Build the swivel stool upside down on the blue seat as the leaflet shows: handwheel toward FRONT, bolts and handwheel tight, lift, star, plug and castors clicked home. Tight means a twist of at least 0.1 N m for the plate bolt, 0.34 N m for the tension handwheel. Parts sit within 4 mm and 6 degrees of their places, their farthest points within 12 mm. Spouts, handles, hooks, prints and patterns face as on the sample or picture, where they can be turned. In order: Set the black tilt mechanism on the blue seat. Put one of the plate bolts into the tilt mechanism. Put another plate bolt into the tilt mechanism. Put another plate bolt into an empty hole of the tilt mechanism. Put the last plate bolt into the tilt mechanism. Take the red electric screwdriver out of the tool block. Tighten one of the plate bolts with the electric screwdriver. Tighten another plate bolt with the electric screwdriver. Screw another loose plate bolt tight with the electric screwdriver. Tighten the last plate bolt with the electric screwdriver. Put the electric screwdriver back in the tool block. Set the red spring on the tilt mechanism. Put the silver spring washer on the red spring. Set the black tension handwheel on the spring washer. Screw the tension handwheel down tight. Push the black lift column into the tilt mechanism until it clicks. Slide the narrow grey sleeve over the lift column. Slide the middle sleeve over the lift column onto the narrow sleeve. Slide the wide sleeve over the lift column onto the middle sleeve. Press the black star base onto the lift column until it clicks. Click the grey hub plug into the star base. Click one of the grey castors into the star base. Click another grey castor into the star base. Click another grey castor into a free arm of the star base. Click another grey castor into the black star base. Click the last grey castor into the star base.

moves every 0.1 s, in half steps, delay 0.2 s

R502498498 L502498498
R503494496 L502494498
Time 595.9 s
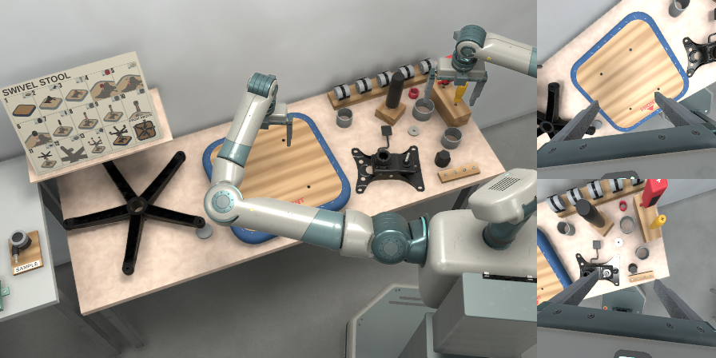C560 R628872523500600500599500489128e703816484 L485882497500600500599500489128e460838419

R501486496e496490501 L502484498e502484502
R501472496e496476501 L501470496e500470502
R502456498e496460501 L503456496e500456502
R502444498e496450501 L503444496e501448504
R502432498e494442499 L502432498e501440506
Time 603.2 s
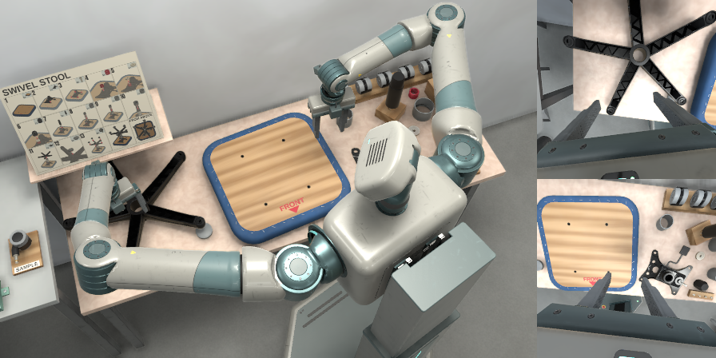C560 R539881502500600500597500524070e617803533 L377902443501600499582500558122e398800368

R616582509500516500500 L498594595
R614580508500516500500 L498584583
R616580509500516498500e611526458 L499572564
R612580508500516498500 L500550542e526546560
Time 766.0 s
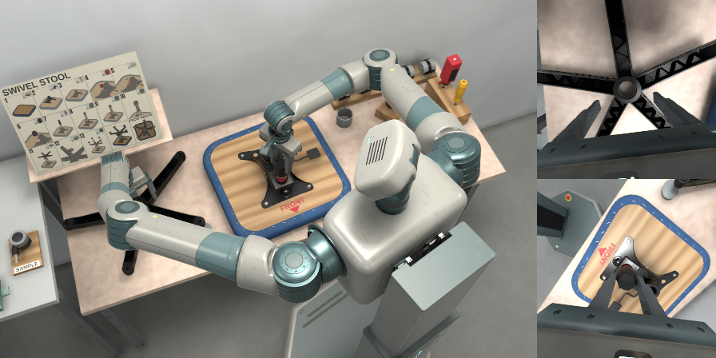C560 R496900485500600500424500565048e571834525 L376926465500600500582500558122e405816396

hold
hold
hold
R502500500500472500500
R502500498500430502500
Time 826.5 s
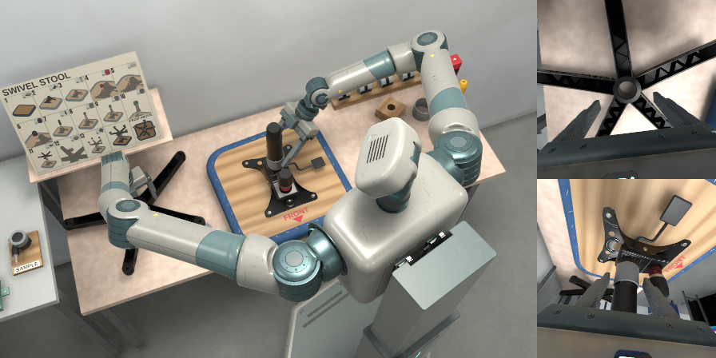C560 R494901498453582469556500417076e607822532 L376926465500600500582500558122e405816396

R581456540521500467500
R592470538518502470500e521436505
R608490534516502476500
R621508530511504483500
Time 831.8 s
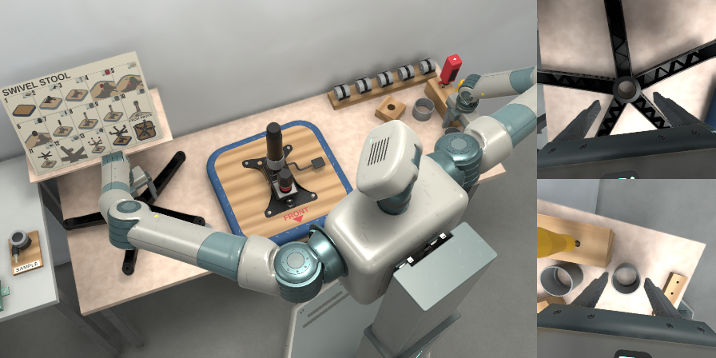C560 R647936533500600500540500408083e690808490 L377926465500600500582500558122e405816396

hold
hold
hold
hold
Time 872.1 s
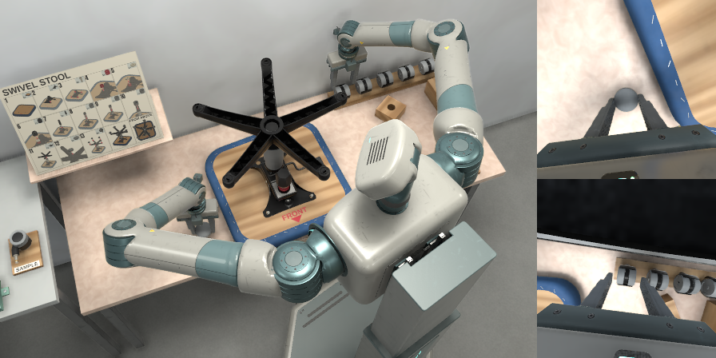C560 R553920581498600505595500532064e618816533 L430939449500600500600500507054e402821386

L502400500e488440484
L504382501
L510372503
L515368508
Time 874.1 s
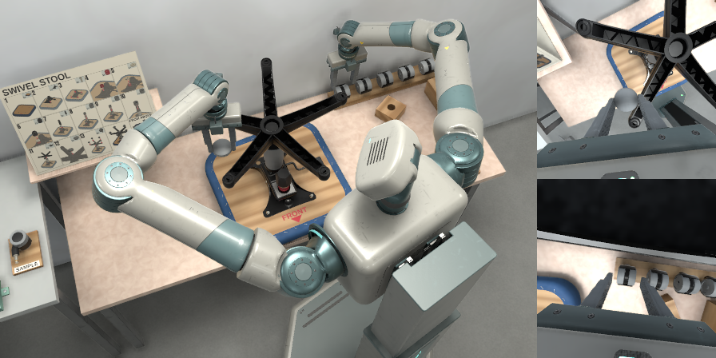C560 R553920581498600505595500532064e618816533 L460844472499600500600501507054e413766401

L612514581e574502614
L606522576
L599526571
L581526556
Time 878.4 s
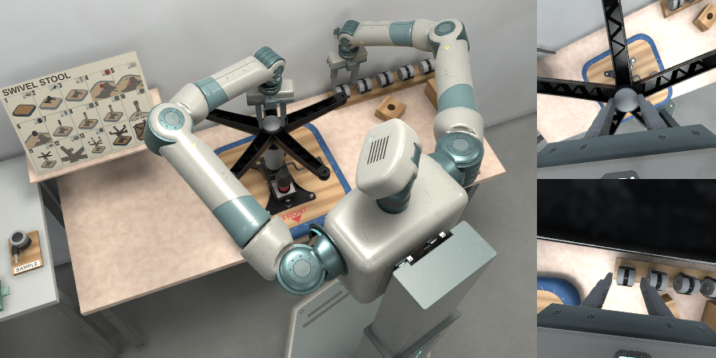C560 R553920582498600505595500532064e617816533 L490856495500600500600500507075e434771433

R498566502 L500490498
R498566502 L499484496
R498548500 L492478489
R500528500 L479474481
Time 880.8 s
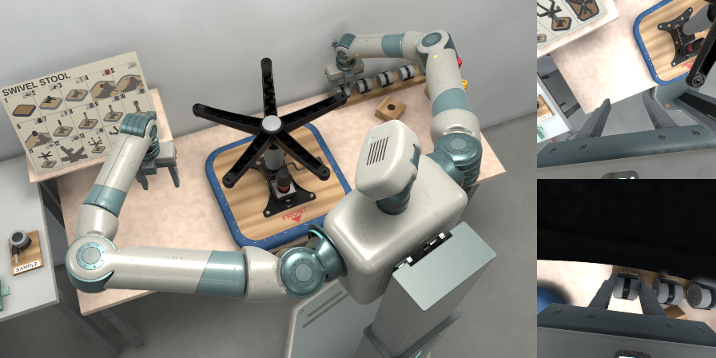C560 R552935583499600506595499532048e612825532 L410847438500600500600500507075e400780351

L475498478
hold
hold
L500498498
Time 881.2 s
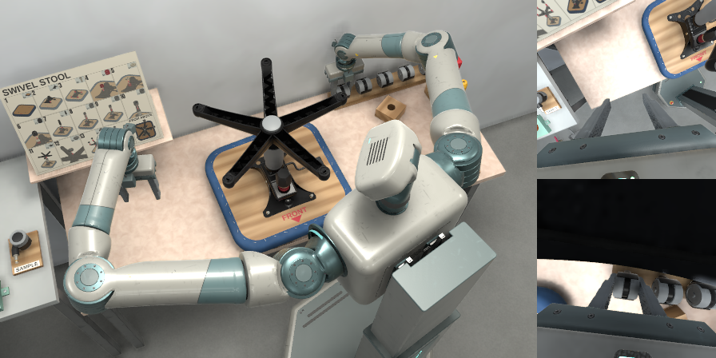C560 R552935583499600506595499532048e611825532 L402847432500600500600500507075e400781346

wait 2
R501492496
R501486496
R501472496
R501460496 L502498498
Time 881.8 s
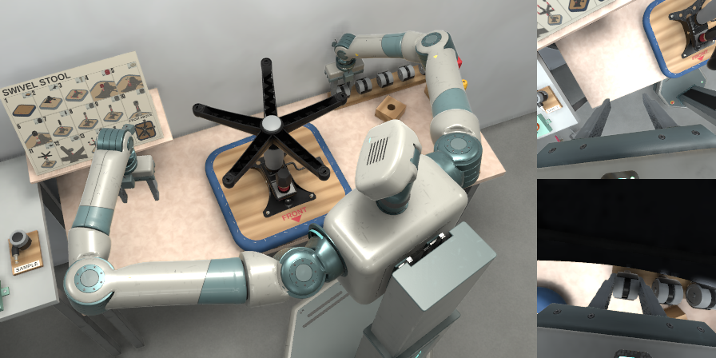C560 R552935583499600506595499532048e612825532 L401847431500600500600500507075e400781345

R501448494
R501440492
R498432488500504500500
R493426481500508500500
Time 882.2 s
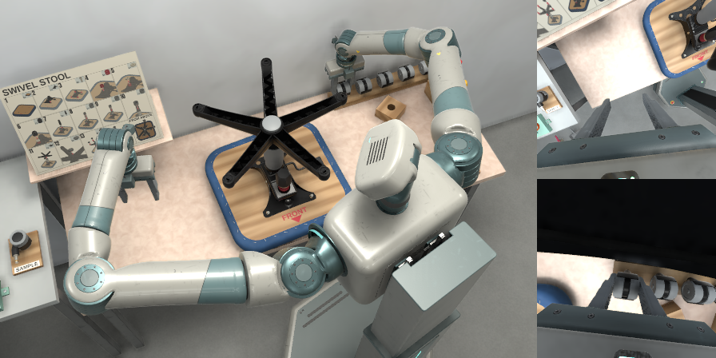C560 R552928582498600506595499532048e615820532 L401847431500600500600500507075e400781346

R479418465500514500500e512450504
R469410449498518500500e508446503
R459402435498524500500e499442504
R452398426498528500500
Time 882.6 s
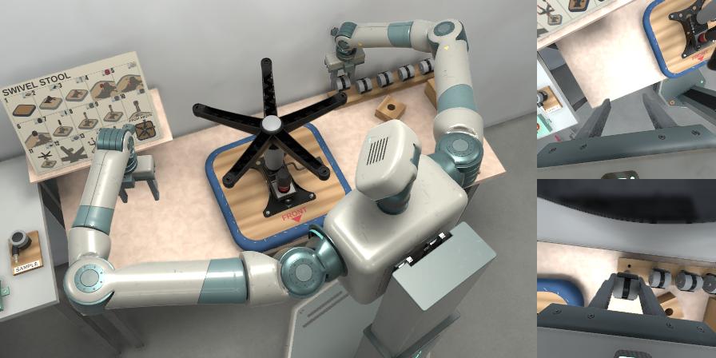C560 R550915578499600507596500527048e618812533 L401847432500600500600500507075e400782346

R448398424498530500500
R447396422496530499500
R447396422496530499500
R447396422498530500500
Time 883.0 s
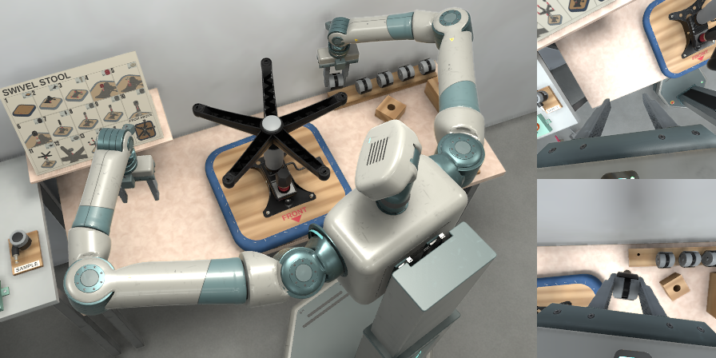C560 R542898566500600507599500510048e618802533 L401847431500600500600500507075e400782346

R447396422498530500500
R449394422498530500500e462440499
R449394420498530502500
R449394422498530502500
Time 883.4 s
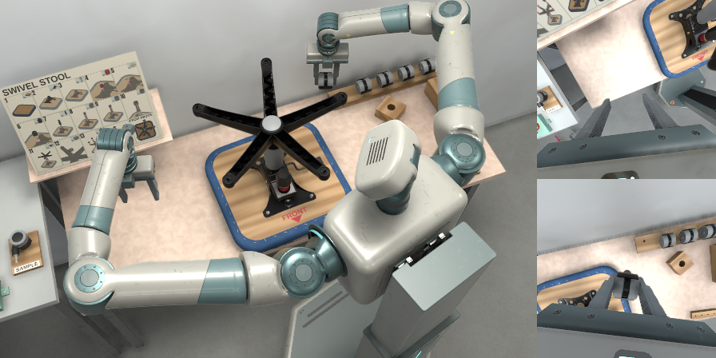C560 R532880553501600506600500492048e613793533 L401847431500600500600500507075e400782346

R447396422498530500500
R447396422498530500500
R445402419498530500500
R444408415498530502500e440440485
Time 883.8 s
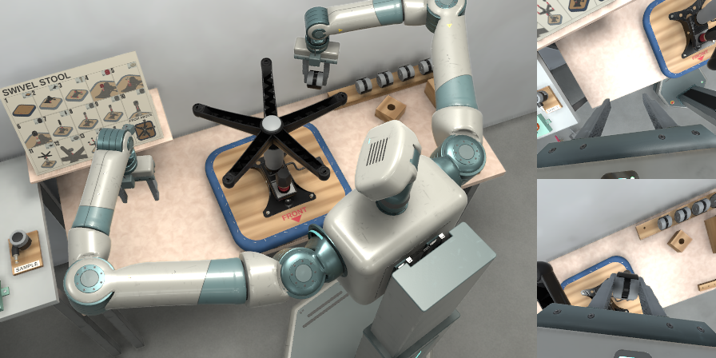C560 R523862539502600505597500474048e605782532 L401847431500600500600500507075e400782346

R440420410498530502500
R435432404498530502500
R430448395498530502500
R427460390498530502500
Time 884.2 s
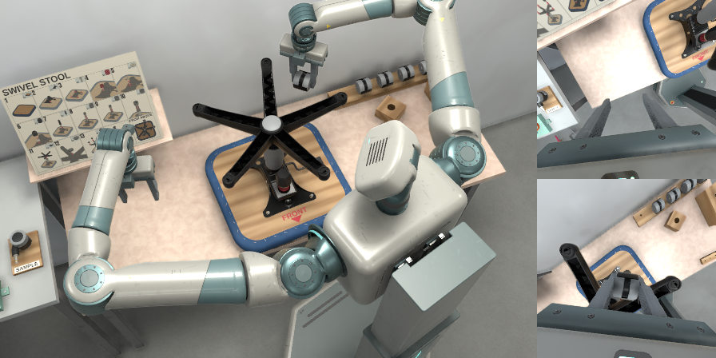C560 R512847524502600504590500457048e594772529 L401847431500600500600500507075e400782346

R425470390498530502500e401464470
R423476388498530502500e398466465
R423484388498530502500e397468459
R424488386498530502500
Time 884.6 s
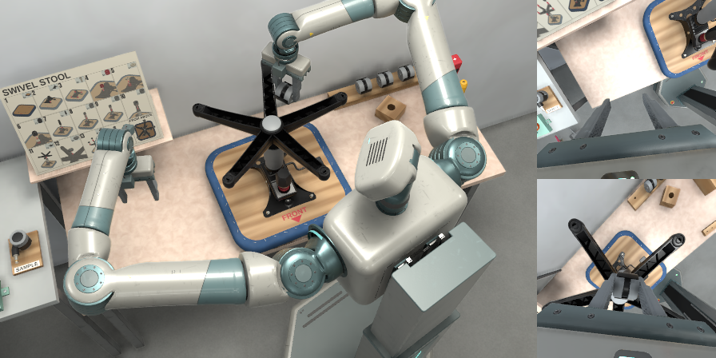C560 R499840506502600503581500441048e578765524 L401847431500600500600500507075e400782346

R424490386498530502500
R422490386498532502500
R422492386500530502500
R422494386499530504500
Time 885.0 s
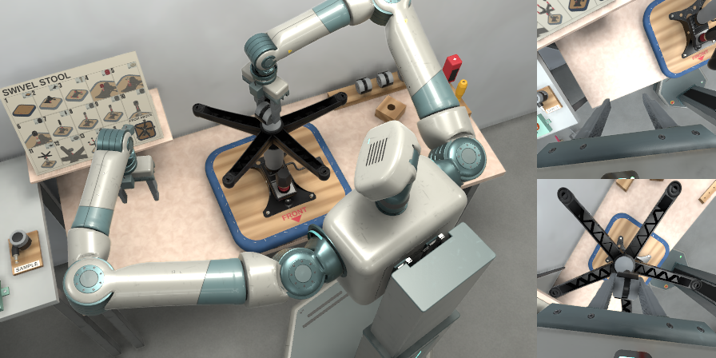C560 R485838486502600501569499427048e560761516 L401847431500600500600500507075e400782346

R424496386499530504500e401486427
R424498386499530504500e404488423
R427502390500528502500e407494420
R432508399498526502500e416502425
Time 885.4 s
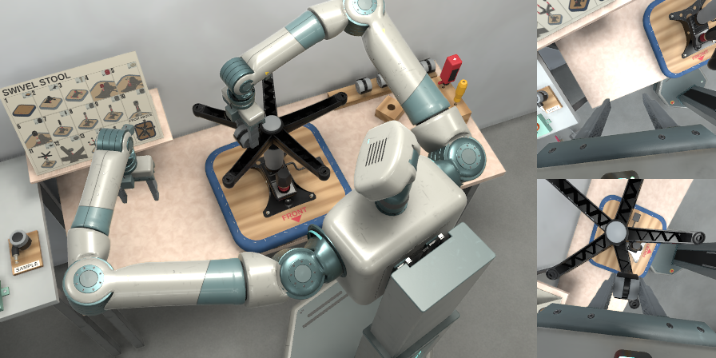C560 R471838466502600501554500416048e543758503 L401847431500600500600500507075e400782346

R445512419498522502500
R460514440500516502500
R479514465500510502500
R492510483
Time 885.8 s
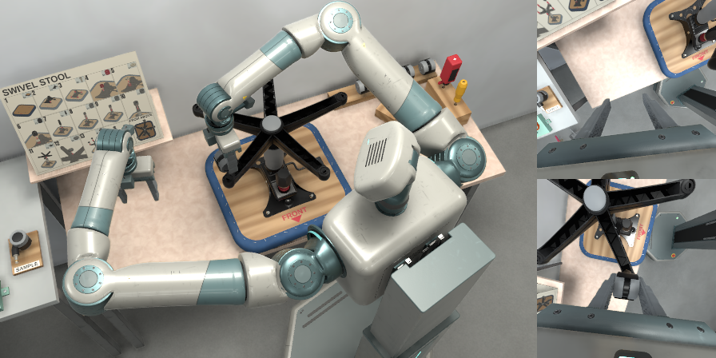C560 R459839450502600500541499409048e530758492 L401847431500600500600500507075e400781346

hold
hold
hold
hold
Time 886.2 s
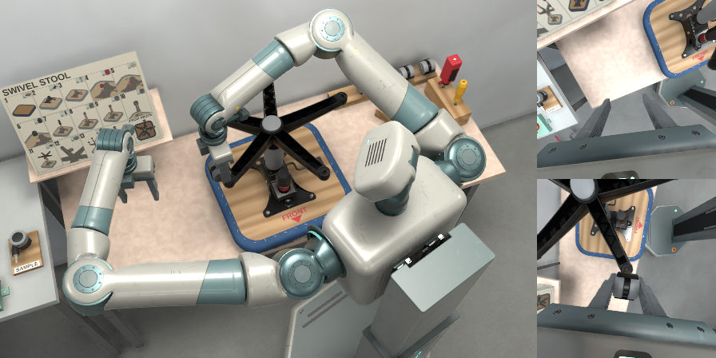C560 R457841446501600500537500407048e528759490 L401847431500600500600500507075e400781346

hold
R504498499
R506498501
hold
R506498501
hold
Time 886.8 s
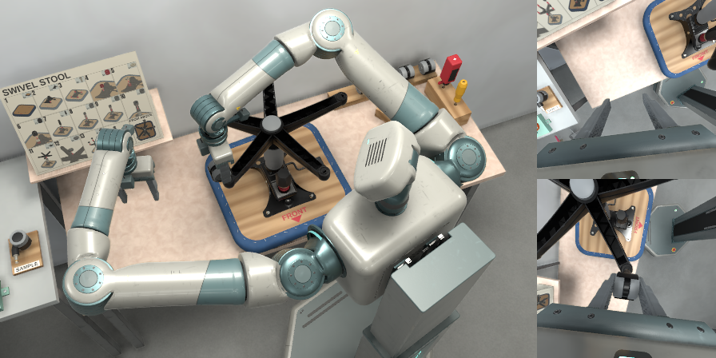C560 R457841447501600500538500407048e528759490 L401847431500600500600500507075e400781346

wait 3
R504500499500500502500
R504502501
R504506501500502502500
R504514501
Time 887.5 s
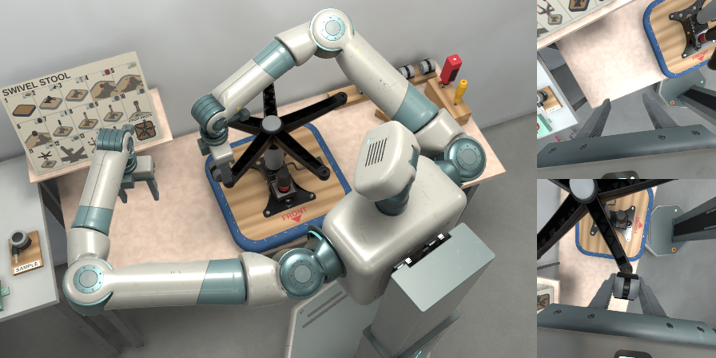C560 R457842446500600500538500407048e529759491 L401847431500600500600500507075e400781346

R504524501
R502532498
R504536499
R504536499
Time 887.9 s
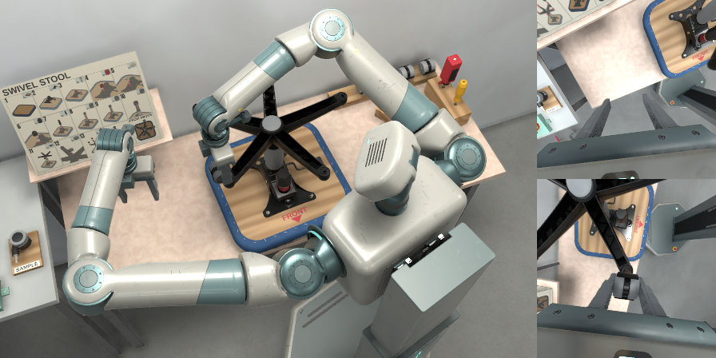C560 R457845447500600500537500407048e528761491 L401847431500600500600500507075e400781346

R504534499
R504534499
R504538499
R504540499
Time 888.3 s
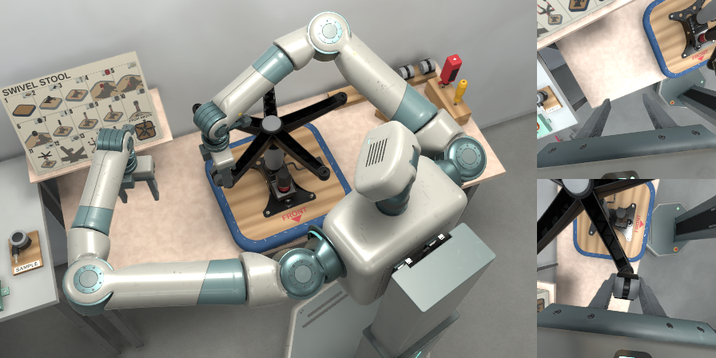C560 R457848447500600500537500407048e527762491 L402847431500600500600500507075e400781346

hold
hold
hold
R506528499
R506516499
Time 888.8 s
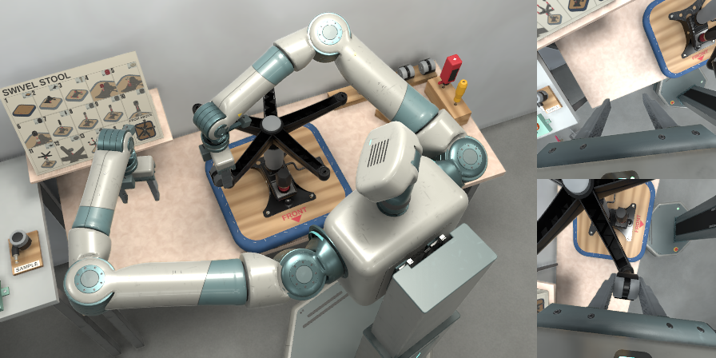C560 R457849447500600500537500407048e527763491 L402847431500600500600500507075e400782346

R506504499
R506496499
R506494499
hold
hold
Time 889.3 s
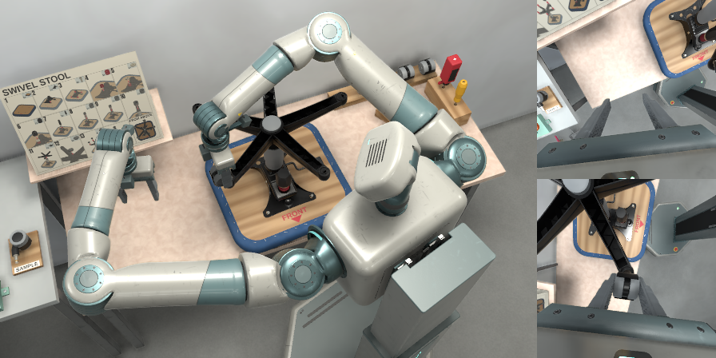C560 R457848447500600500537500407048e528762491 L401847431500600500600500507075e400782346

R505494497
hold
R505494497500500502516
R505496497
R504498499
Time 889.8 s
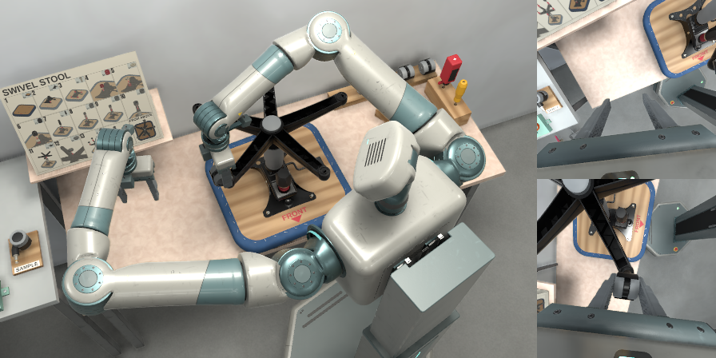C560 R457848447500600500537500407051e528762491 L401847431500600500600500507075e400781346

R502494500
R502486502
R502466500
R504450501
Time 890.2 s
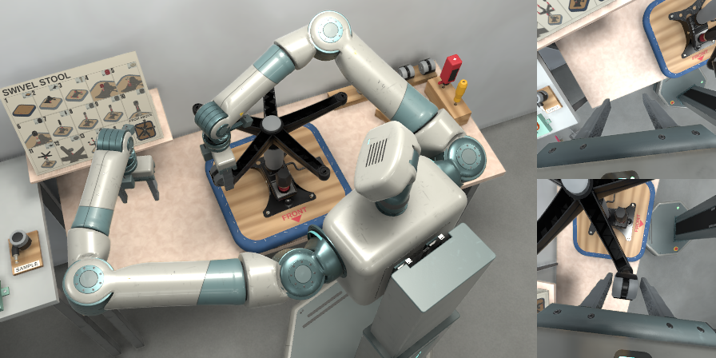C560 R457848447499600500537500407064e528761492 L401847431500600500600500507075e400781346

R506434501
R508428503500498500500
R518436517500494500500
R532450533500490500500
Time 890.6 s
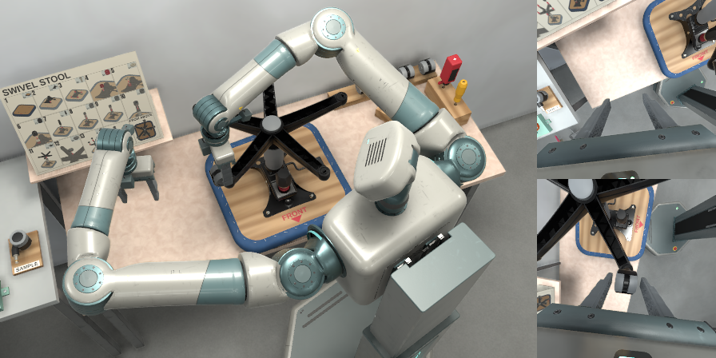C560 R457839447499600500537500407064e530757491 L401847431500600500600500507075e400781346

R552474558500484500500
R567494578500480500500e564502562
R582510593500476498500e576512574
R587516599500474498500e584518577
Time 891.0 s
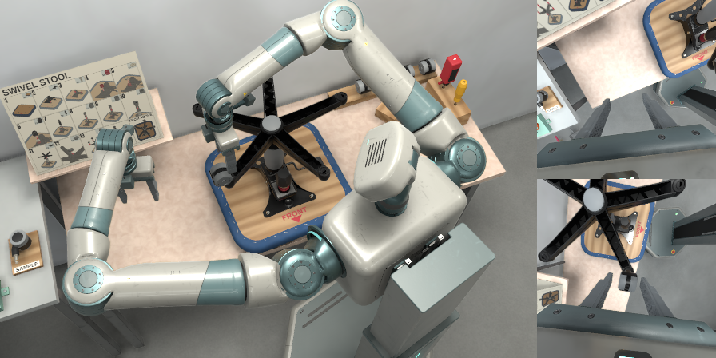C560 R463832453499600500543500410064e539754498 L401847431500600500600500507075e400781346

R588520602500472498500e590526578
R588520602500472498500e594530574
R590520602500472498500e597532569
R590520604500472498500e600534563
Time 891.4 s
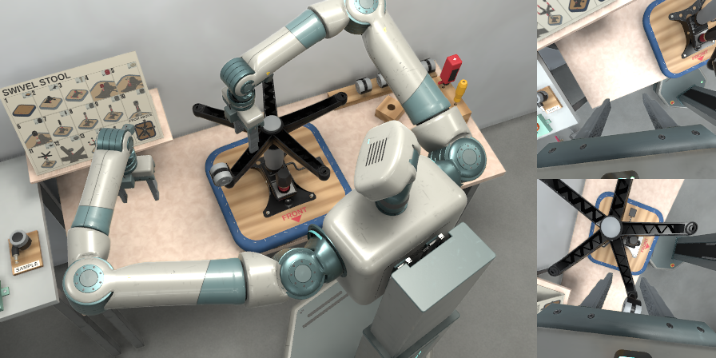C560 R477835471499600500557500418064e555758512 L401847431500600500600500507075e400781346

R590522604500472500500e601536557
R590522604502472500500
R590522602502472500500
R590520602502472498500
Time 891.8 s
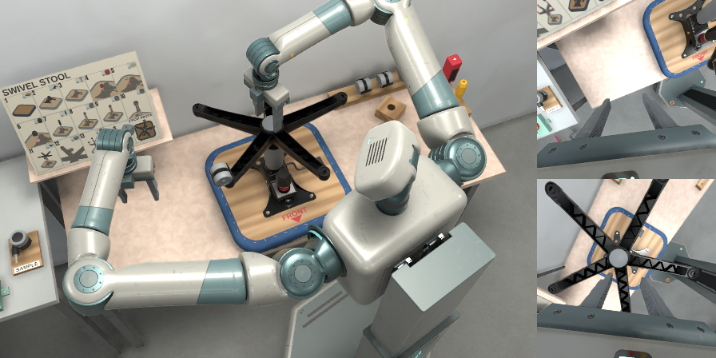C560 R492838489500600500570500429064e574763522 L401847431500600500600500507075e400781346

R588520604500472498500
R588520604500472498500e600534525
R590522604500472498500
R588522602502472500500
